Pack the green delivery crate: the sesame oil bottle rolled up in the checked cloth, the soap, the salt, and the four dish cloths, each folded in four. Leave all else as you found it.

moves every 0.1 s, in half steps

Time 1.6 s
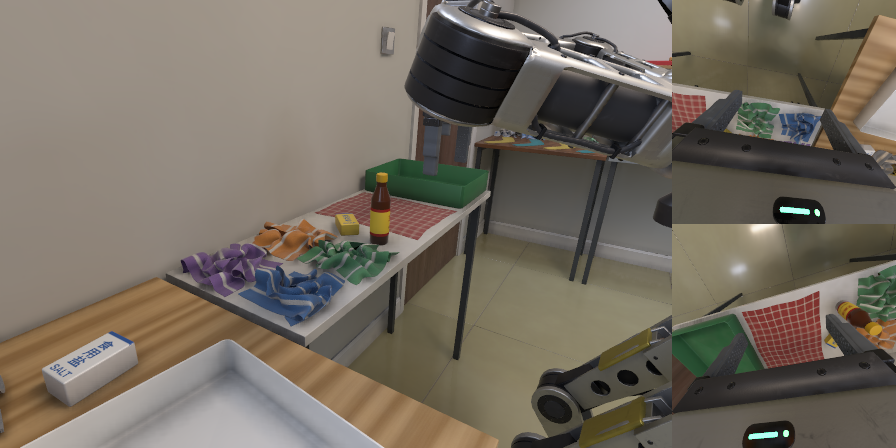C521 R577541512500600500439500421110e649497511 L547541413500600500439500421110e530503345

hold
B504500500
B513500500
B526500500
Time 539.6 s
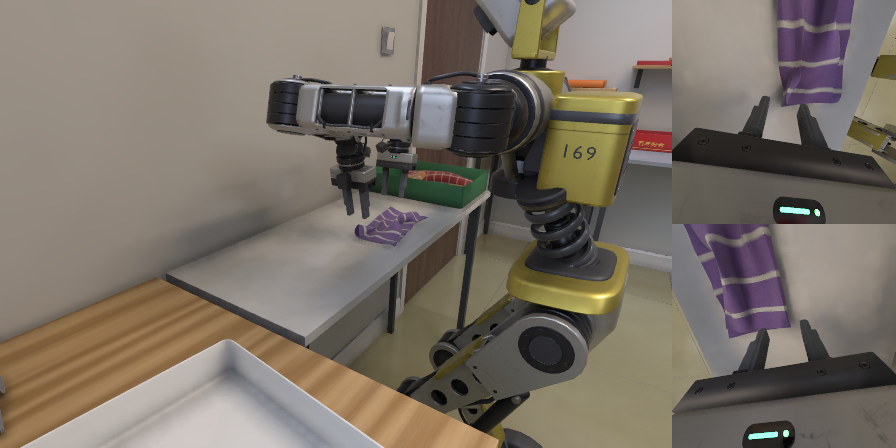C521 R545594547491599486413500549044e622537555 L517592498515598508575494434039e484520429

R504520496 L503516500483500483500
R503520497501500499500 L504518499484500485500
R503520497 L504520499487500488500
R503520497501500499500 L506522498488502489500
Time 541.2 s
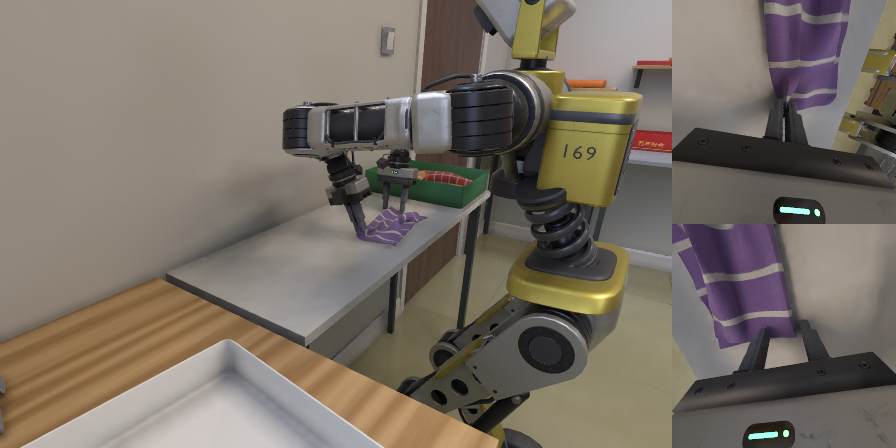C521 R546605546493599487413500549044e622540554 L519602497535593488569466436005e489531435

hold
L499500501
hold
hold
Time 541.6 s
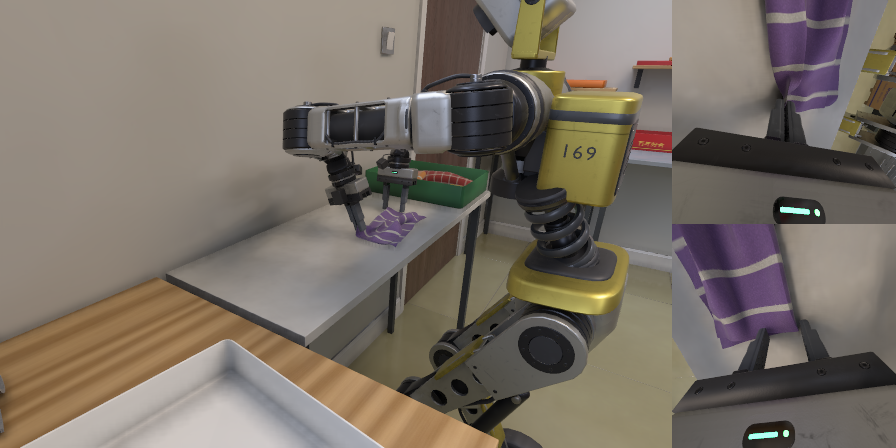C521 R546605546493599487413500549044e622540554 L519602497535593488569466436002e489531435

hold
R500502500
R500506500
R499510499
R499508499
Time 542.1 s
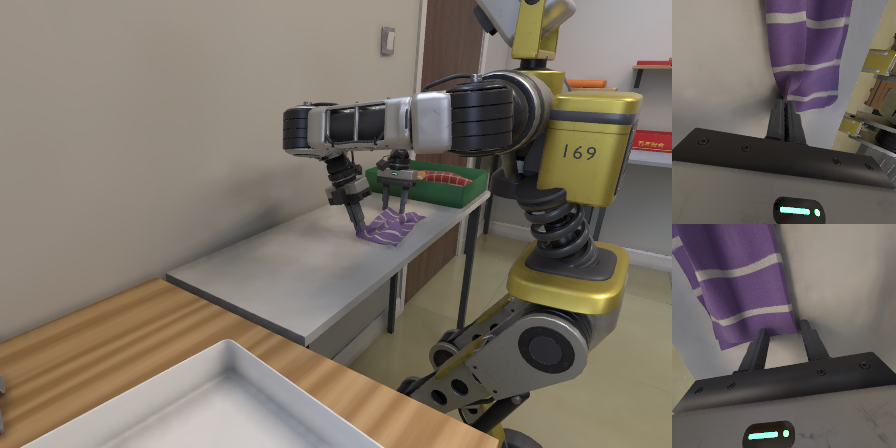C521 R546606546493599487413500549044e621541554 L519602497535593488569466436002e489531435

hold
hold
R500504500500500500496
R497504500
R494504502500500500492
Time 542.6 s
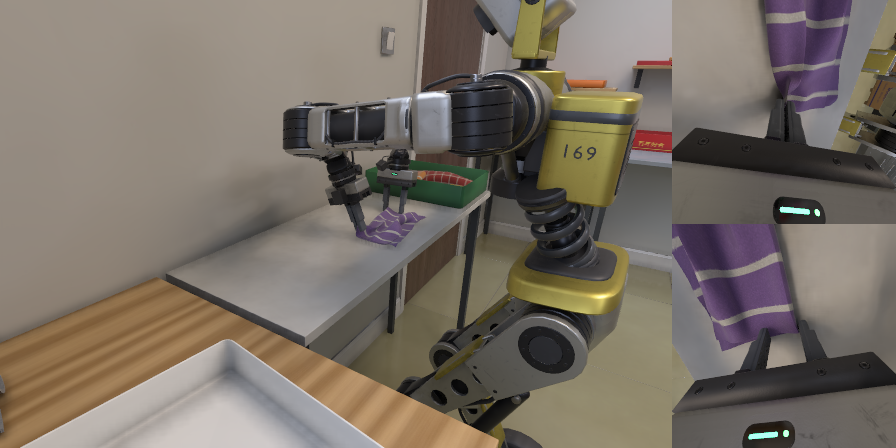C521 R546606546493599487413500549040e621541554 L519602497535593488569466436002e489531435

R493504504
R494504505501500501496
R496506504
R496506504501500501493
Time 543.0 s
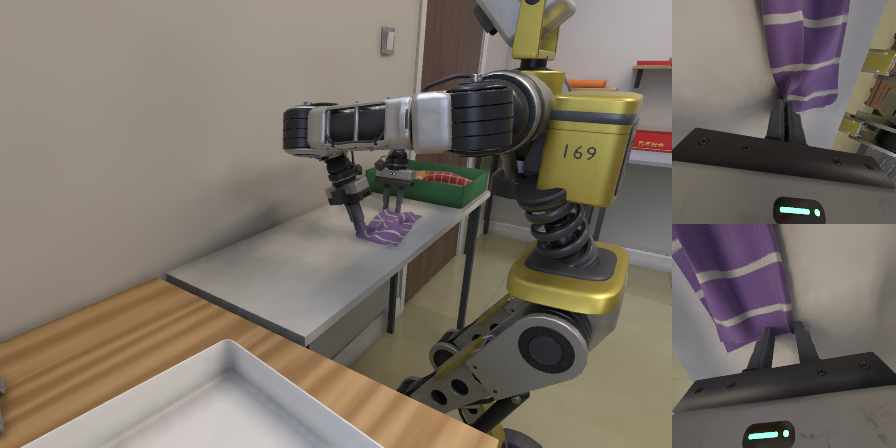C521 R545606546493599487413500549029e620541554 L519602497535593488569466436002e489531435

R496506504
R494506505501500499494
R494506505
R496506504500500500494
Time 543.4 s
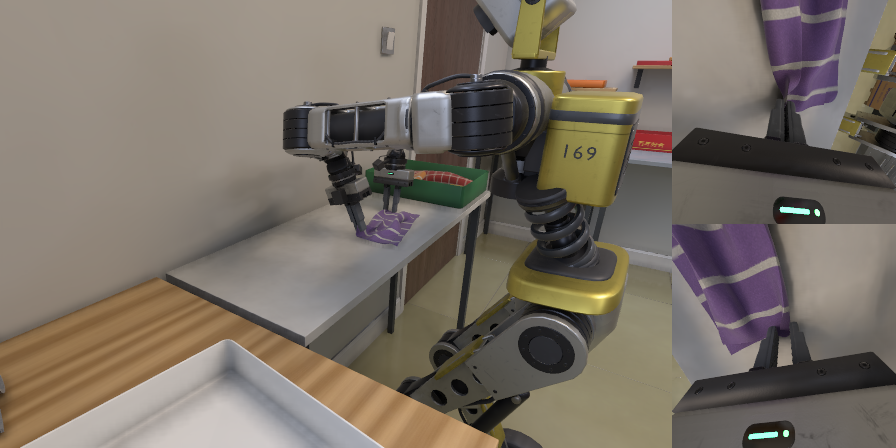C521 R544606547493599488413500549017e619541554 L519602497535593488569466436002e489531435

R496506504
R493506504500500500494
R491506505500500500494
R496510504
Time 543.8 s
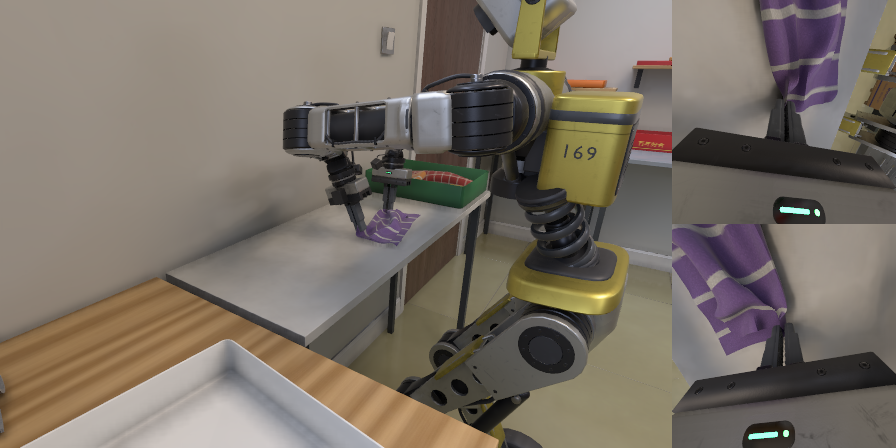C521 R542606548492599487413500549004e617541554 L519602497535593488569466436002e489531435

R500510503501500499495
hold
hold
hold
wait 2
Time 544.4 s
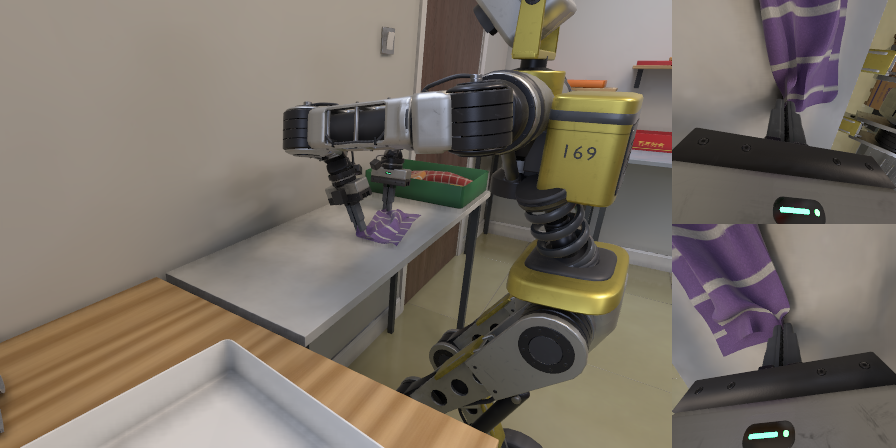C521 R542606548493599487413500549002e617542554 L519602497535593488569466436002e489531435

R504502502499500496500 L500496500504496504500
R506494500496500493500 L500490500505490509500
R509482498495500488500 L499482499508484512500e485470484
R509472498494500487500 L499478499509482513500e484464479
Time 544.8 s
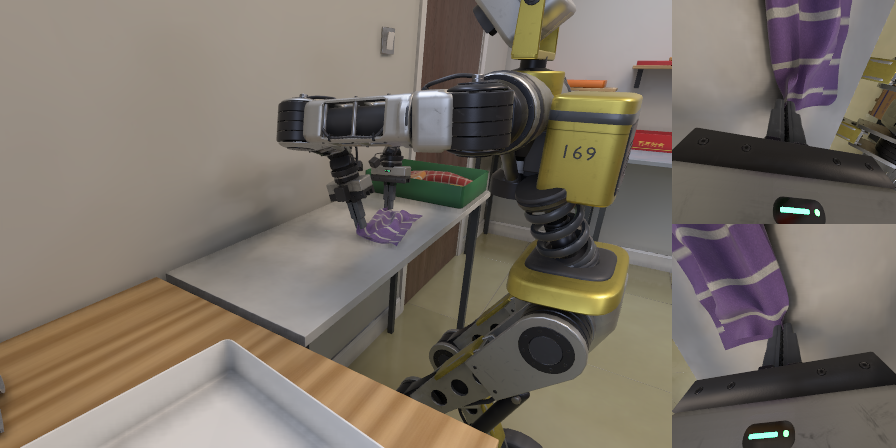C521 R543604547499599485413506549002e616541554 L519599497529596496577474441002e487527433

R510468496494500487500 L500474497510482515500
R510468494495500491500 L503474497509484513500
R510466494498500494500 L504472496508490512500
R512466495499500496500 L503472495506494510500
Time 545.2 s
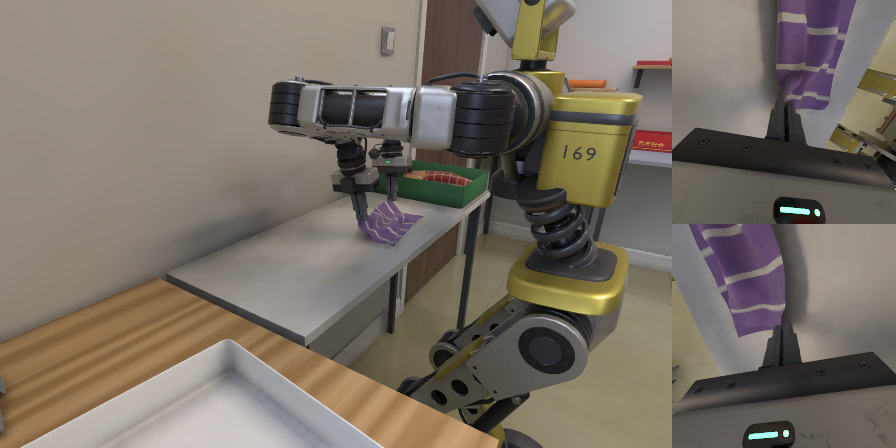C521 R545597546504598482414513549002e615539555 L520594496520598504584486447002e485520429

R515464492500502500500 L505472493505498509500
R518464490501504501500 L506470492504500507500
R521462487504504504500 L508468491504502507500
R522462486502504506500 L509468489502502506500
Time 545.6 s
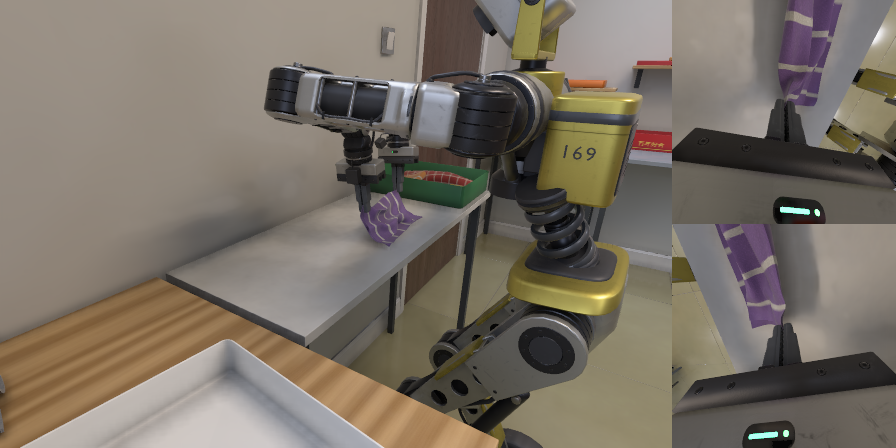C521 R549589544502599484415510551002e619536556 L521587494514599508584492447002e484515427

R524462484504506507500 L509468489504504504500
R525464483504506507500 L509470489504504504500
R524464484502504506500 L510470491502504506500
R522466486502504506500 L510470491501502504500
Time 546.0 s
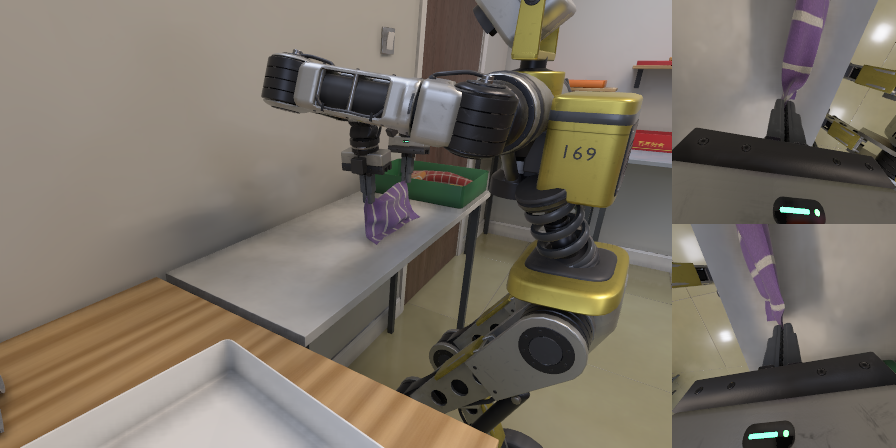C521 R554581541496599486416504554002e627532556 L523580492511599510583496445002e483510426

R519468486503504503500 L510470491503502503500
R519470486503504503500 L510470491503502503500
R518470487503504503500 L510470491501504504500
R519474488501504501500 L509472492
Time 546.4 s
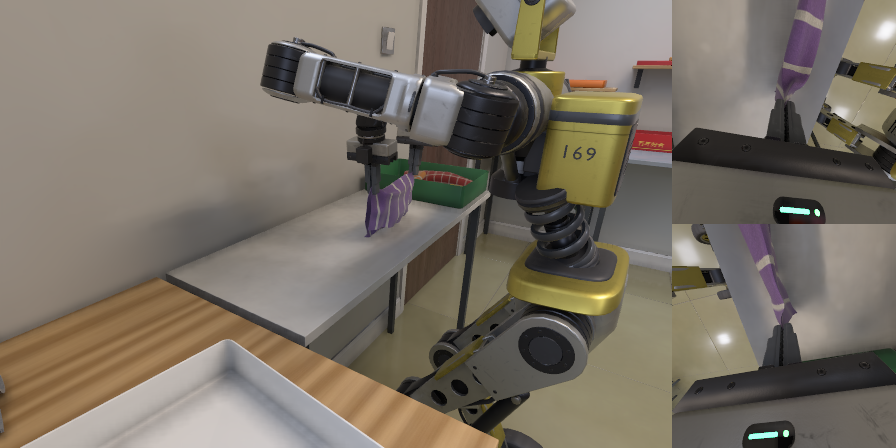C521 R558574538493599489418501557002e632529555 L526574490508599511582499443002e484506424

R513478491 L507478493501502501500
R507484493501502501500 L506486495
R504492496 L503492497
hold
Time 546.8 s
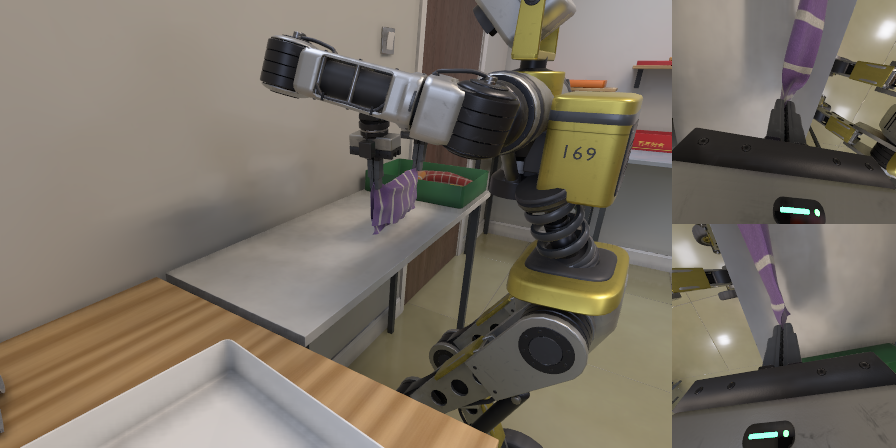C521 R560571536492599489418500558002e634528555 L527571489508599511582500442002e484504423

hold
L499500501501500501500
L500500500
hold
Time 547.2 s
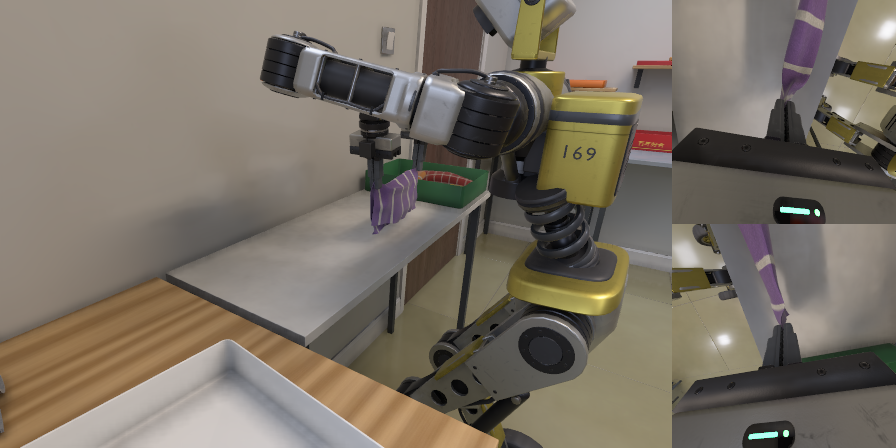C521 R560571536492599489418500558002e634528555 L527571489508599512582500442002e484503423

hold
hold
hold
hold
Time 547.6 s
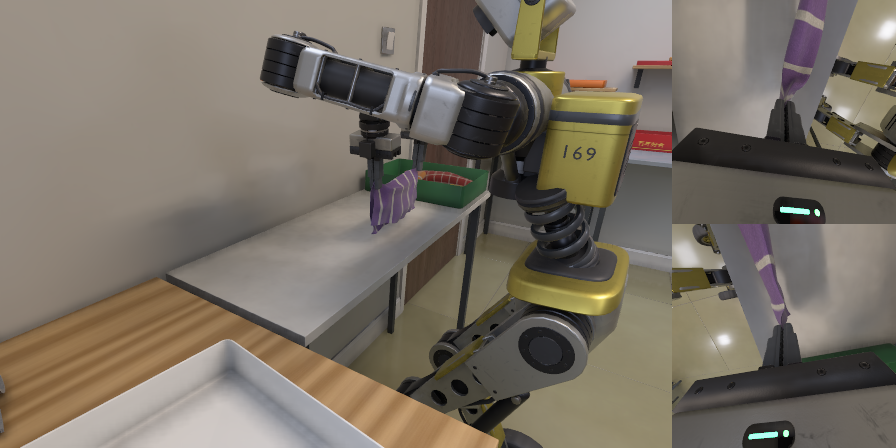C521 R560571536492599489418500558002e634528555 L527571489508599512582500442002e484503423

hold
hold
hold
hold
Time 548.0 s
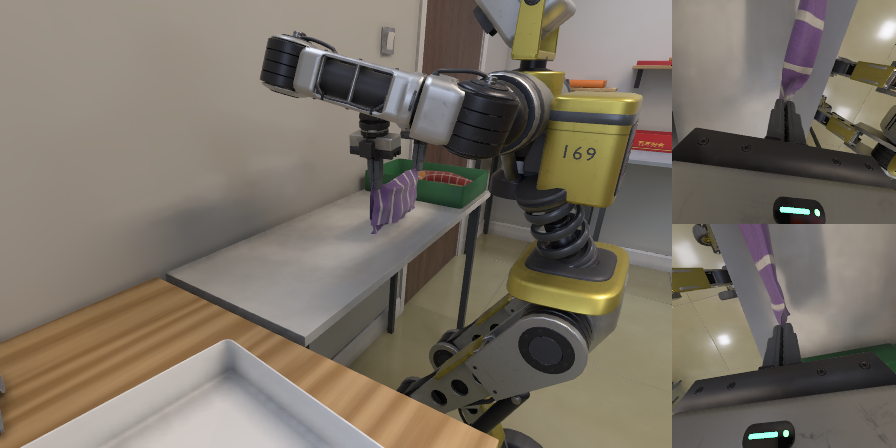C521 R560571536492599489418500558002e634528555 L527571489508599512582500442002e484503423

hold
R491498508 L490498506
R479496516500500503500 L479498516501500501500
R466496525501500504500 L466496525501500504500e501492501
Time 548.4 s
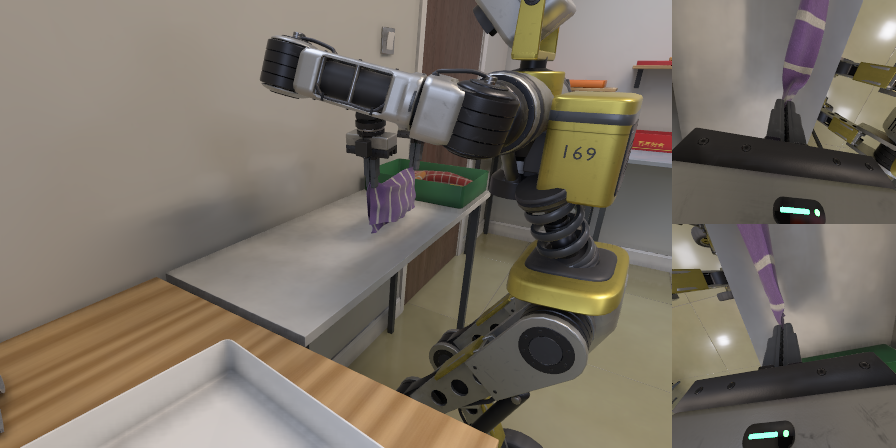C521 R558571538492599489418500558002e633528555 L524571491508599512582501442002e484504423

R459496532502502506500 L460496530502500506500
R457496533505502506500 L457496533504500507500
R457498533505500506500 L457500533505498509500
R457500533505500509500 L456502534507498507500
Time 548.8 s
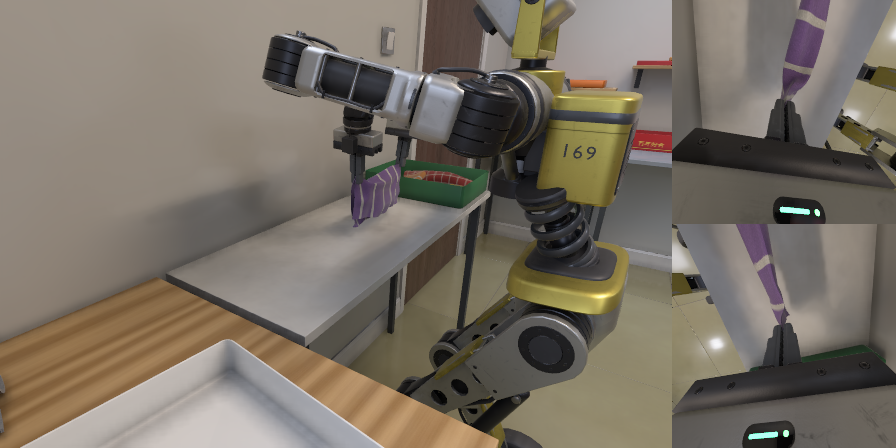C521 R548570546487599492419494558002e626529556 L515570499502599515582507443002e484503425

R456502534505502509500 L456502534507498507500
R453504534506502510500 L453504534506500510500
R456506534508502509500 L454506533506500510500
R461510529509502510500 L463510528506498510500
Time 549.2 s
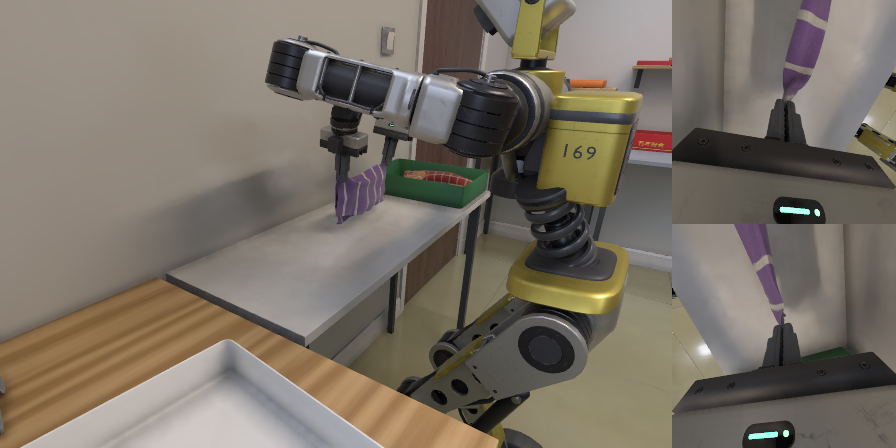C521 R538572553481598497420486559002e621530557 L505571506496598519582515444002e485505427

R472512522508502512500 L472512522508498512500
R485516513509504513500 L482516513510496515500
R495520507510504515500 L496520504510496515500
R501526499512502516500 L503524500513498515500
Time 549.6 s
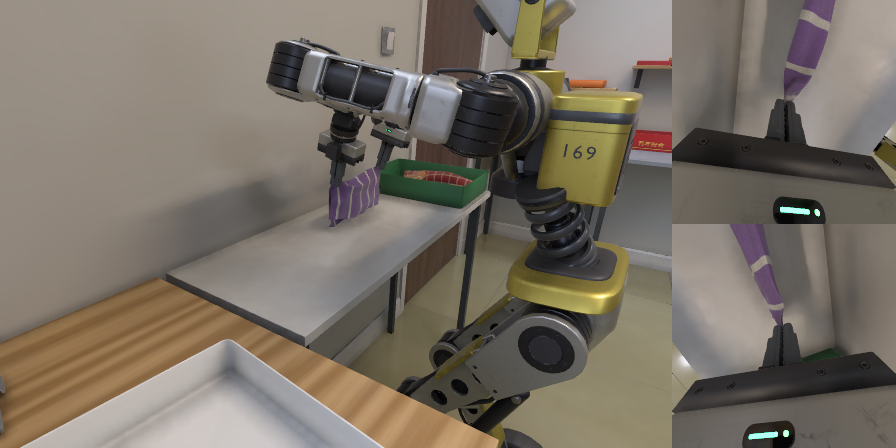C521 R535575555471596504423474559002e622532556 L502575508486595526581527447002e485505428

R504530496512502516500 L506528498513498515500
R509532492510502515500 L509532492510498515500
R515530490509502513500 L513532488509498513500
R519530486509502513500 L519530486508498512500e505498509
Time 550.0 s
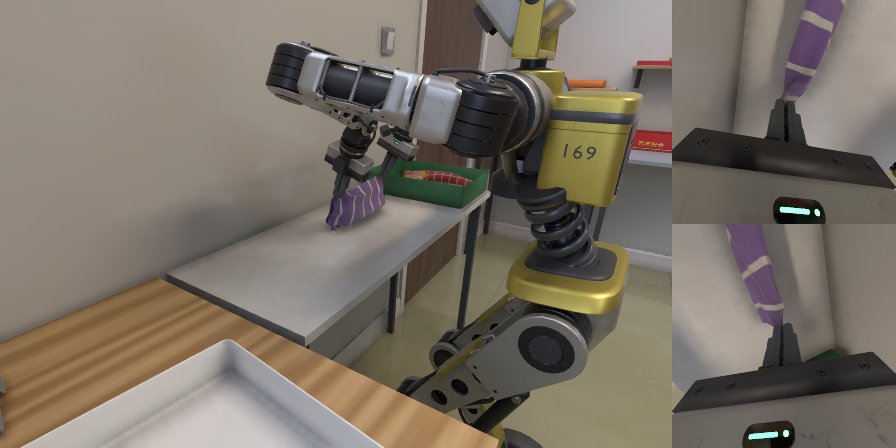C521 R538582553461591512428462557002e630534555 L504582506476591533578539451002e485506428

R522532483508502512500 L522530483508498512500e506504513
R525532480508502512500 L525530483508498512500e504508510
R525530480508502512500e537496491 L525530480508498512500
R525528480508502512500e535494491 L525530480508498512500
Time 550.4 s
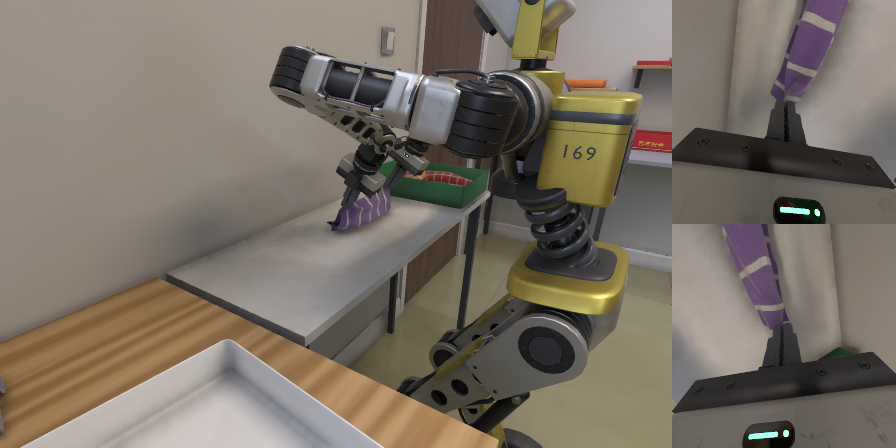C521 R543589549453587518432452556002e638534553 L510588502467586538575548455002e487508431

R527526482506502510500 L527528479508498512500
R528528480506502510500 L527528479506498510500
R525526480506502510500 L525526480506498510500
R525526480506502510500 L524524482506498510500
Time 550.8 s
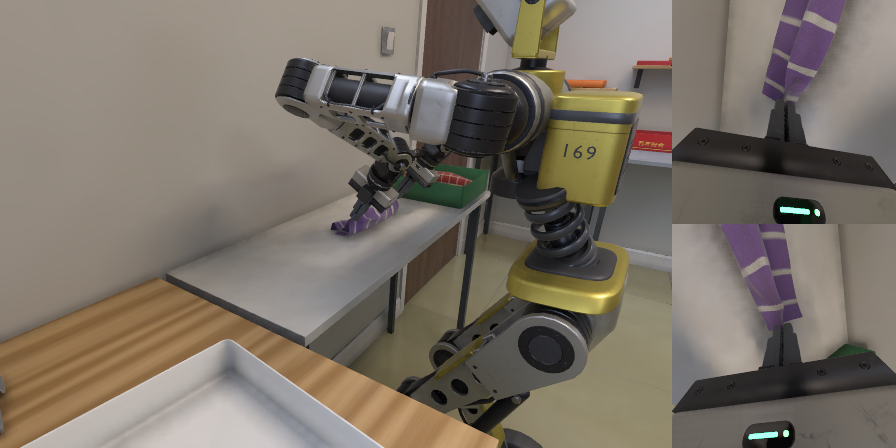C521 R548594545447582523437444554002e645533551 L515594498460582542572556459002e488512435

R524524482508502509500 L524522482506498510500
R524522482507502507500 L524522482505498509500
R522518483505502509500 L522520483507498507500
R516512488 L516514488505498506500
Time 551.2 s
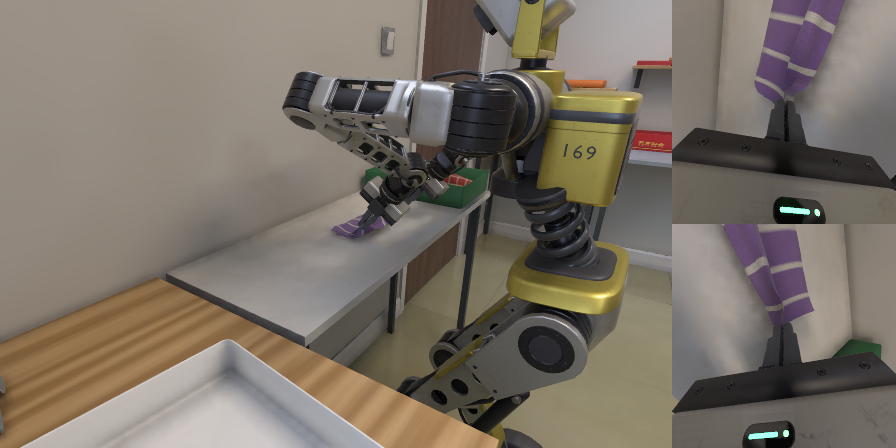C521 R553598542443577527441438553002e649534549 L519598495455577545569562462002e491518439

R509508492503500503500 L510508494
R506506495 L504504496500500503500
R503504492501500501500 L506504495
R501504489500498503500e509522489 L506506495503500503500
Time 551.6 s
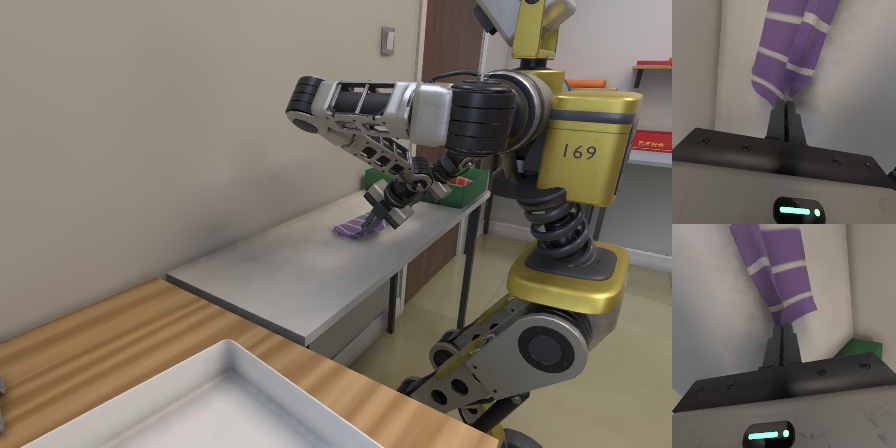C521 R554599540441576528442437552002e650534548 L521599493454576545568564463002e492519441

R500506492501498504500e520536480 L506506495
R509506498503502503500e528538475 L506504495
R503504495503500503500e527550468 L507504496501500501500
R502504490e533570452 L507506493503500503500
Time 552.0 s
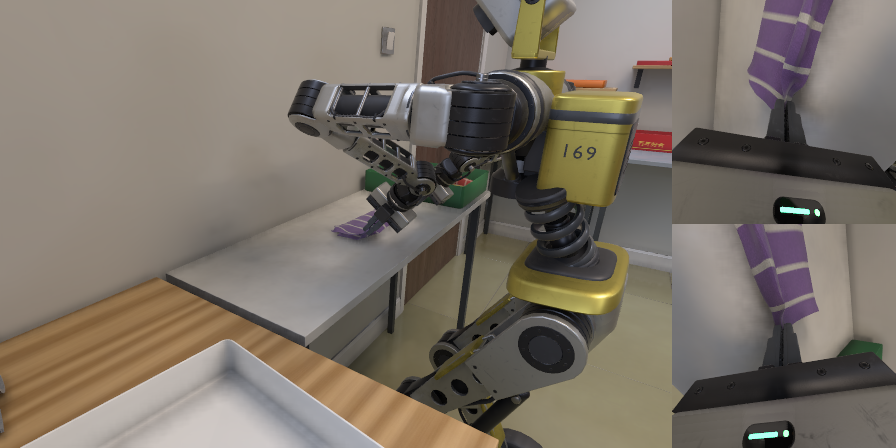C521 R555600538439574528443435551002e655542543 L523601492453575547567565464002e493521442

R513506499501502501500e537570440 L506504495
R515504508503504500500e529540458 L504502496
R508502506
hold
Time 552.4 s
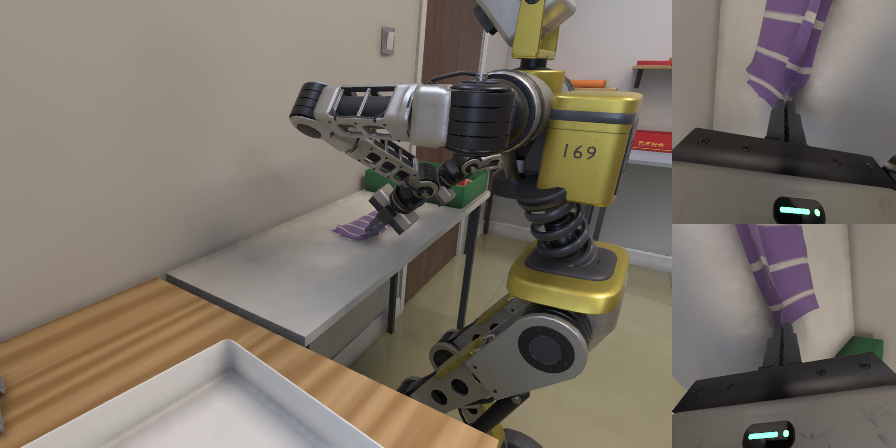C521 R557601539440574530444434550002e660551535 L524601491452574547566566464002e493522442

hold
R503502497 L503504497
R506506495e508512485 L506506495
R509508492e513522475 L509508492
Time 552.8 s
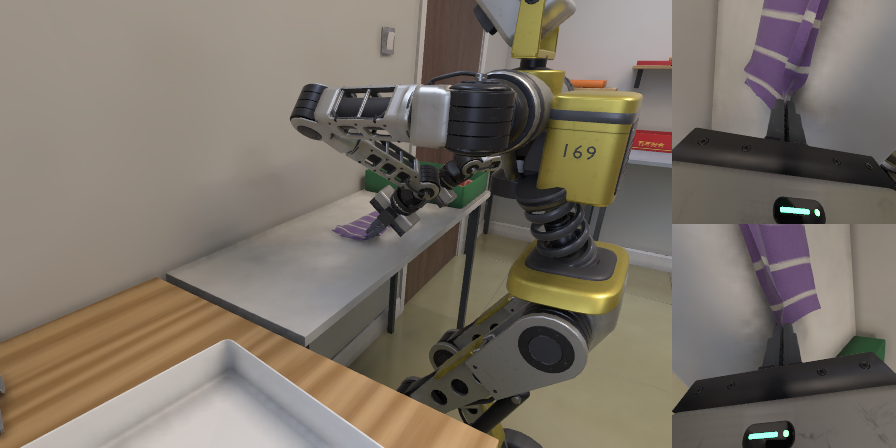C521 R558602538440574529444434551002e661552534 L524602491452574547566566464002e494523443

R510506491499502499510e511524474 L509508492499498501510
R509502492499502499507e508512485 L507504493497498500506
R507500493497500497504e504500496 L507500496497500497510
R507500496e500492503 L507498496498502494500
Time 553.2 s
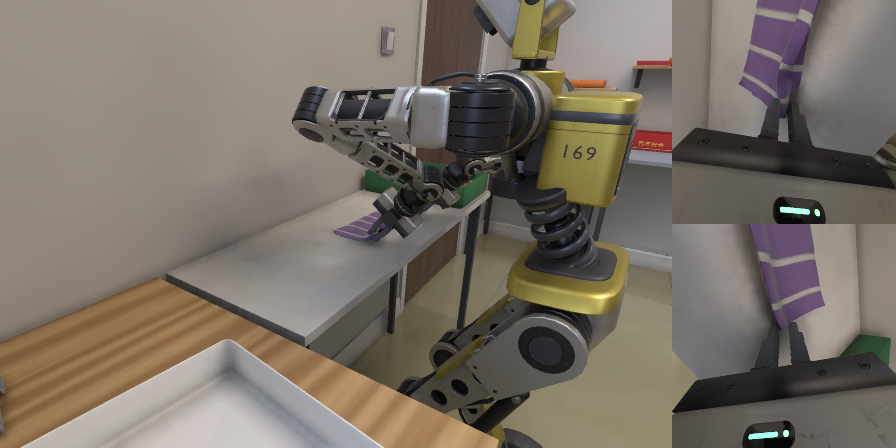C521 R559603536441575529443436552016e663555531 L526603489453575546567564463015e494524443

R507498496498500494504e498490510 L506496495498502494506
R510496491492498488500e493484517 L510494491494502490500
R515492487488496484503 L516492488488502484504
R515488490486496481500 L515488490484502479500
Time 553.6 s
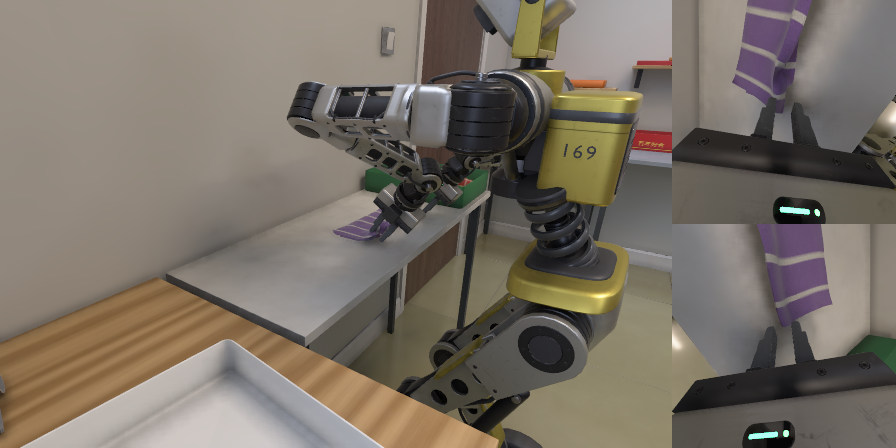C521 R562601534448582523437445554022e662551534 L529601487461582541572555458022e492522441

R510482494483496478504 L509484492483504478504
R504472496482498476500 L504474496483504478500
R501464499483496475505 L500466500483504478504
R500462500484496476500 L500462500484504476500e481458466
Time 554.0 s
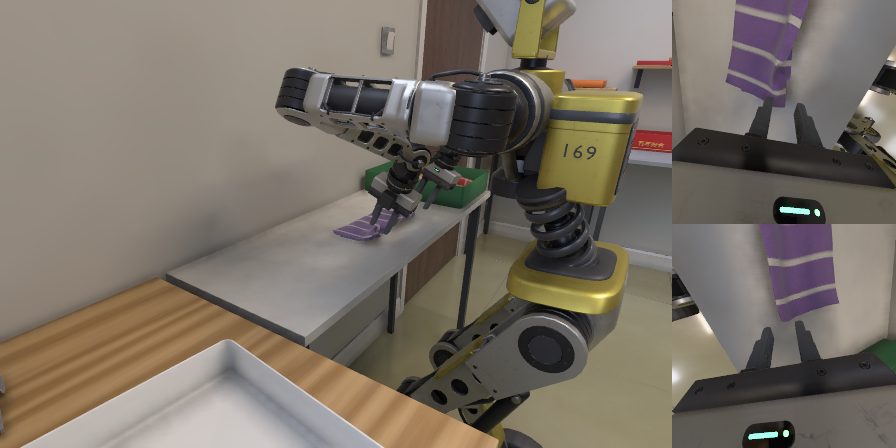C521 R563595534462592511428464558031e656550540 L530595487476592531578537450030e488516435

R497464500486494478505 L500462497484504476500e484466466
R492470497490492482500 L495462486486504478500e480474456
R483474493494490484505 L489464472487506477505e476476443
R477476489497486484500 L481464458489506478500e472480429
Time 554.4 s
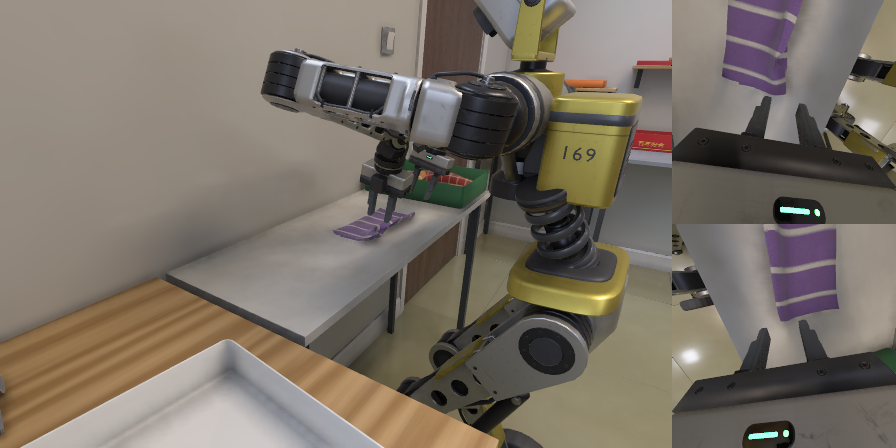C521 R561589533475597502420478556041e645555543 L528587483494597522581518444035e483509425

R470478484497484484505 L475466448489506478500
R467482481498482486500e424510514 L470470439488504481500
R467486481499480487504e432496517 L466474434491504484505
R468490483499480490500e440488516 L464476436492504488500
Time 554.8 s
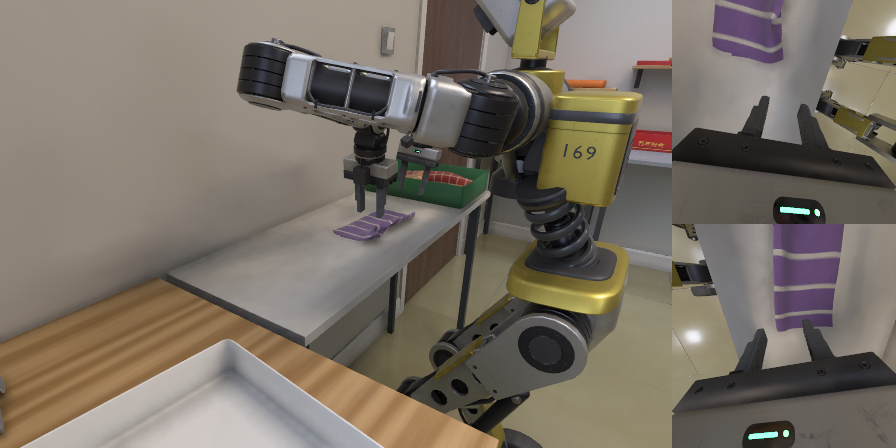C521 R554585529485599498411487544050e629557546 L521581469507599516581504441040e478507407

R468494485500482492500e445486514 L464480438495502491500
R470496487502480490500e448482514 L465482443498502494500
R471498488503478492504e453480513 L465484446500502497504
R474500489502478493500e457480509 L464488444
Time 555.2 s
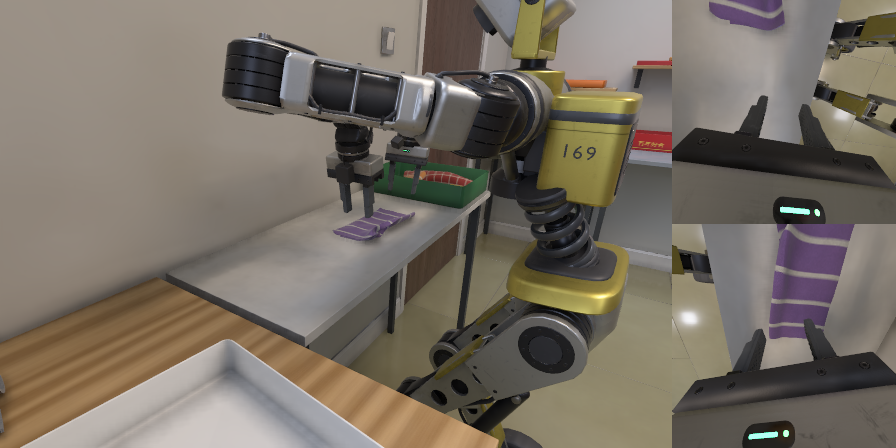C521 R548584526492600498405493530054e618553549 L514577457511598515580500440044e477507388

R474500489502478493500e458480508 L462488443
R472500490503476495500e458476508 L462488443500502500500
R472500490503474495505e458472508 L462492443501502499504
R474500489503474495500e461474505 L461494441
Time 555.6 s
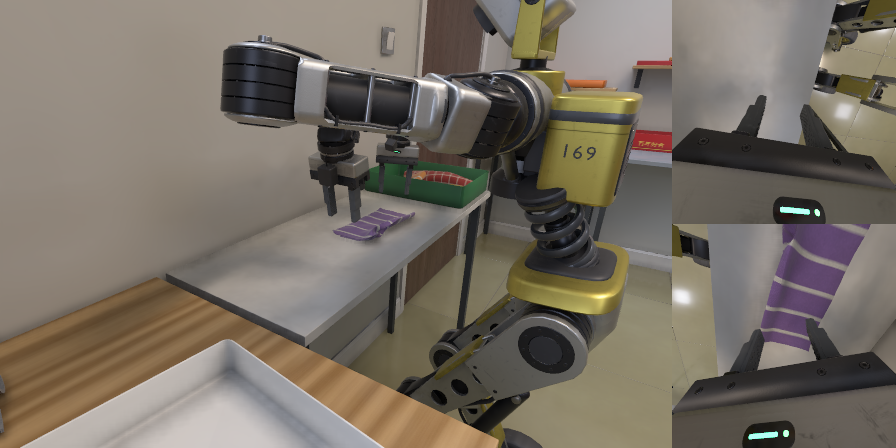C521 R542584524497600499401497512059e609548551 L506575445512598516579500439048e481509369

R475500490503474495500e463476504 L461494441501500499500
R479500492502478496500e471478504 L467496451
R485500495500484497500e481484503 L477498465500500500500
R492500497500490500500 L487500482
